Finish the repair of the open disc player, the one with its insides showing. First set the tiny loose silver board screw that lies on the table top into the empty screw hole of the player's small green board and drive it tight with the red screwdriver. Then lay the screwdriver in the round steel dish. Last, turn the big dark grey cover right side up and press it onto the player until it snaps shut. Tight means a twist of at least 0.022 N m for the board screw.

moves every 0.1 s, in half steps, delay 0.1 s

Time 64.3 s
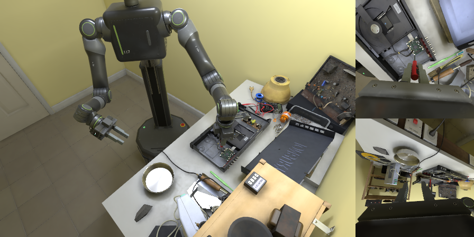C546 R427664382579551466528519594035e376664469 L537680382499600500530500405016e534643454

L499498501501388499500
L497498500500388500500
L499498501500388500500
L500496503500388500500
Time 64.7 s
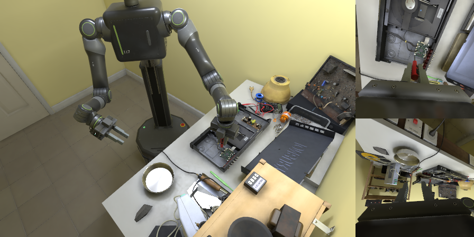C546 R427664382579551466528519594035e376664469 L537680382500600500592500461016e534642453

L500498503500386500500
L500498503500386500500
L500498503500388500500
L500496503500388500500
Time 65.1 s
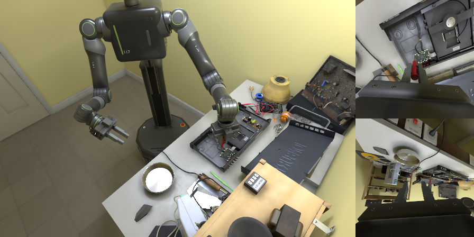C546 R427664382579551466528519594035e376664469 L537680382500600500594500535016e534642453

L500498503500386500500
L499498504500388500500
L499498504500388500500
L499496504500388500500
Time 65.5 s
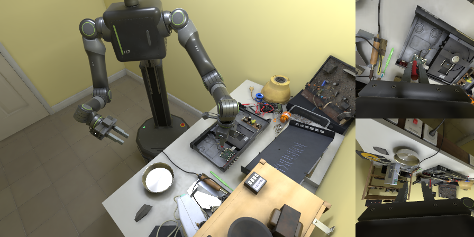C546 R427664382579551466528519594035e376664469 L537680382500600500524500597016e534642454

L499496504500388500500
L499498504500394500500
L499504501500434500500
L499510501499480499500
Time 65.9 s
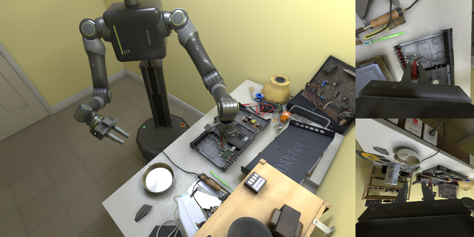C546 R427664382579551466528519594035e376664469 L537680382499600500458500591016e534643454

L497510503499510499500
L497508503500528500500
L499508501501564499500
L499508501501598499500
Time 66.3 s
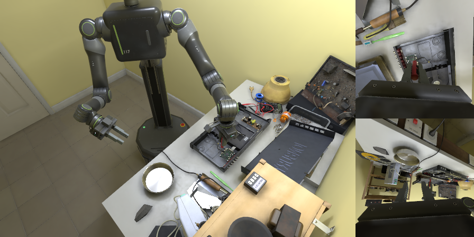C546 R427664382579551466528519594035e376664469 L537681382500600499469501595016e534643454

L499508501501612501500
L499508501500614500500
L499508501500616500500
L499508501500616500500
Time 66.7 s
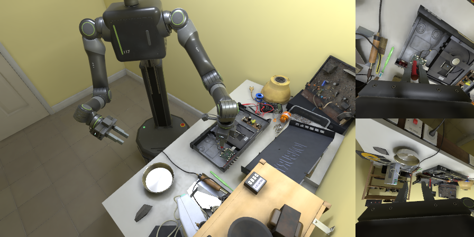C546 R427664382579551466528519594035e376663469 L537681382500600500550500587016e534643453

L499508504500614500500
L499508504499614499500
L499508504499616499500
L499508501499616499500
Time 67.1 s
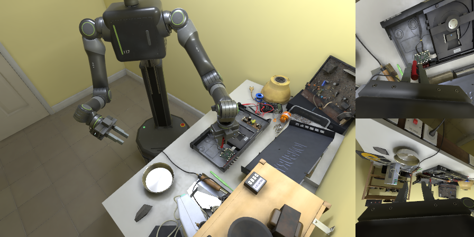C546 R427664382579551466528519594035e376663469 L537681382500600500600500507016e533643453

L499508501499616499500
L499508504499616499500
L499508504500616500500
L499508504500616500500
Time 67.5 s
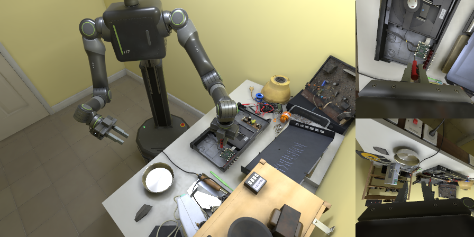C546 R427664382579551466528519594035e376663469 L536681382500600501569501428016e533643453

L499508504499614499500
L499508504497614500500
L501508504499616501500
L500508503499616501500
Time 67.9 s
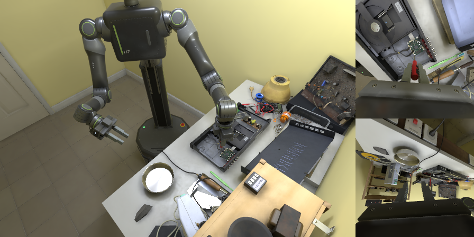C546 R427664382579551466528519594035e376663469 L536681382500600500490500400016e533643454

L500508503499616499500
L500508503499616499500
L500508503497616500500
L501508501499606501500
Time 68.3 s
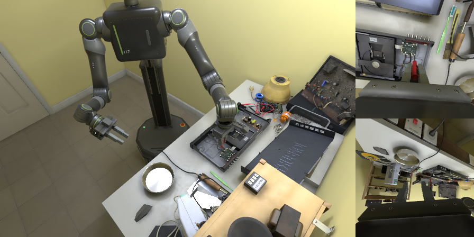C546 R427664382579551466528519594035e376663469 L537681383500600501424501435016e533643454

L501508501499568501500
hold
hold
hold
